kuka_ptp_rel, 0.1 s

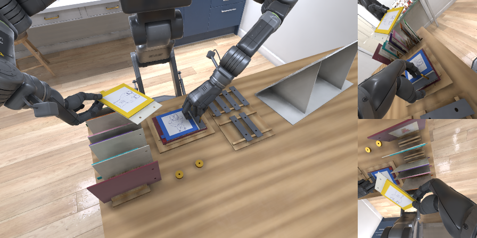R joints 79 46 -74 61 -71 106 -112, 468 -269 190, -62 71 -34, 22 -26 -94, 0, tips 16 40 124, 24 55 125, 8 53 125, -10 43 55, -22 42 51. L joints 71 32 -93 88 94 -40 -36, 464 25 28, 5 -5 -100, -13 99 -5, 44, tips 15 -16 124, 24 -76 125, 6 -75 125, -10 -40 64, -21 -37 59. Torso joints 324. Base. Camera 870 -165 556, -59 18 -79, 30 96 0

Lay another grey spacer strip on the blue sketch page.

L: PTP_REL {A1 -0.02, A2 -0.03, A3 0.02, A4 -0.10, A5 0.07, A6 -0.02, A7 -0.10}
L: GRIP(45.6)
L: SET_thumb({thumb_x 0.1, thumb_y -1.3, thumb_z 0.2})
L: SET_ring({ring_x 0.0, ring_y 0.0, ring_z 1.0})
L: SET_little({little_x -0.2, little_y -0.8, little_z 1.0})
